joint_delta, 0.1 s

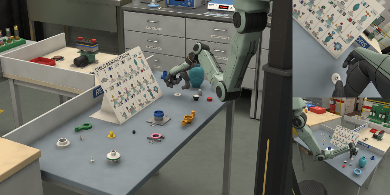R joints 29 17 98 28 -90 -46, 604 -169 37, 0 0 -100, 92 38 0, 30, tips 21 22 129, 22 90 130, 8 52 90, -14 48 80. Torso joints 562. Base. Camera -915 1670 994, 64 -67 -39, -73 -69 -2

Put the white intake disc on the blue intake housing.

R499493483500521490499t500500500i500500501m500499500r500500500 B500500500
